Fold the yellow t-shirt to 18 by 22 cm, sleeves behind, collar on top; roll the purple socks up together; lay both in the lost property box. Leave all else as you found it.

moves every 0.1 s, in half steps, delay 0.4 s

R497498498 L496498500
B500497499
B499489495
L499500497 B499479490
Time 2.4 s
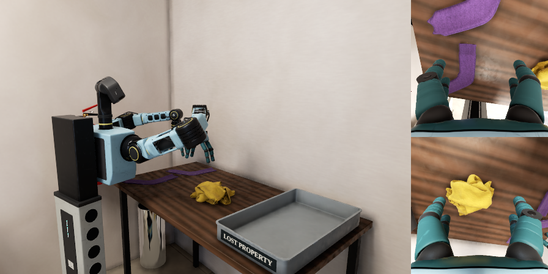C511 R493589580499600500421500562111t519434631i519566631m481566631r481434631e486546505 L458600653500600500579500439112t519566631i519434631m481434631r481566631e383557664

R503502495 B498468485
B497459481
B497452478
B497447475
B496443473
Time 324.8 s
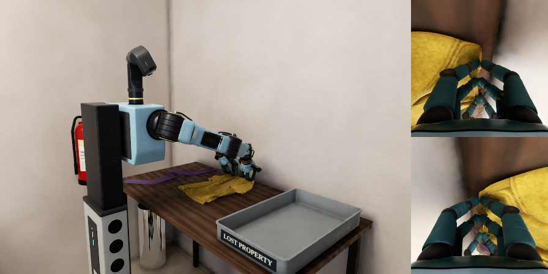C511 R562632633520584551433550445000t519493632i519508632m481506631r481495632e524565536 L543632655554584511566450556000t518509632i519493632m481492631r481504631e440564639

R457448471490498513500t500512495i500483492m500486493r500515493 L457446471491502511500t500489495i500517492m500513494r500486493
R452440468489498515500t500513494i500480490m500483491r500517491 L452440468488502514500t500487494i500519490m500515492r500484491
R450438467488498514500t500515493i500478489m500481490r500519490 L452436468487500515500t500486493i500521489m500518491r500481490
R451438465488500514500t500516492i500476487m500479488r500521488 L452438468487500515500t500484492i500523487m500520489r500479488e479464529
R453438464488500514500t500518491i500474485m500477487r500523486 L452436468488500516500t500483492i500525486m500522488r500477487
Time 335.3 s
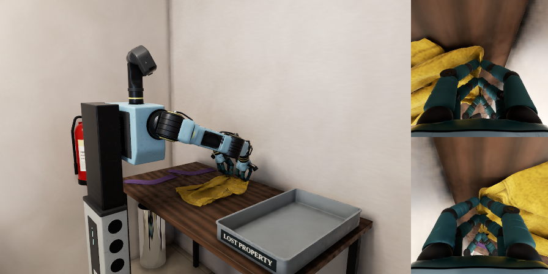C511 R555632627510590542429536440000t518493632i519508632m481505631r481495631e526564532 L535632650543590502572464559000t518509631i519493632m481492631r481503631e437561643

hold
R499498497501500498500 Lr500489494
Rm500488494
hold
hold
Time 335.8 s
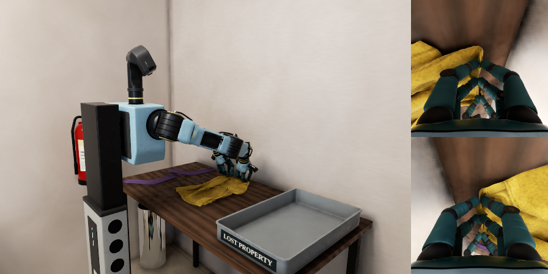C511 R555633628511590543429537441000t518493632i519509632m481506631r481495631e525565533 L536633651544590503571462559000t518509631i519492632m481492631r481503631e437562642

hold
hold
L497496498
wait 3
R498498499r500512494 L500498500m500511495
R499498502t500504497i500491495m500494496r500506496 L502498501t500496498i500508496m500506497r500495497
R501496503t500494499i500503498m500506499r500494499 L502498501t500505499i500496498m500496499r500508499
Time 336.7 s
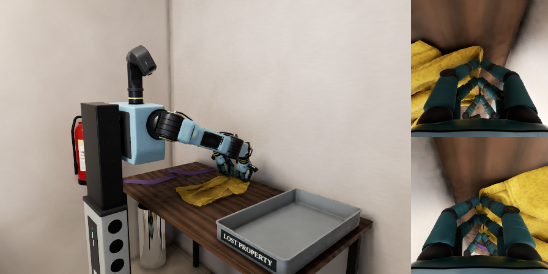C511 R555633628512590543429538441000t518493632i519509632m481506631r481495631e525565533 L536633650544589503571462559000t518509631i519492632m481492631r481503631e437562643

R502496504t500488500i500511499m500513500r500486500 L501498503t500510500i500489499m500489500r500516500
R502496504t500487500i500512499m500513500r500486500 L501498503t500511500i500487499m500489500r500515500
R502496505i500510500 L503496502m500491501
R501496503502500501500t500496500i500505500r500495500 L503496502500498500500i500495500
R501496503t500499500
R501498503 L501498503r500501500
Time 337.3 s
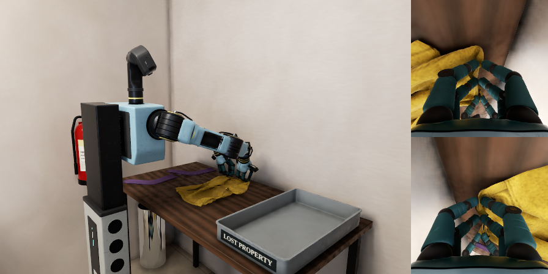C511 R556633628512590543429538441005t518488631i519510631m481510630r481490631e525565534 L536633651544590503571462559007t518513631i519490631m481489630r481509630e438562642

R501498503 L501498503500500500500
hold
hold
hold
hold
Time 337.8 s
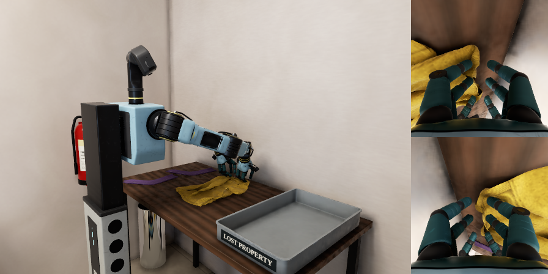C511 R556632630511589543429538441024t518479631i519520631m481519631r481480631e524565536 L537632652544590504571463560024t518520631i519480631m481481631r481519631e439562640

hold
hold
R498496496
hold
hold
R497498498
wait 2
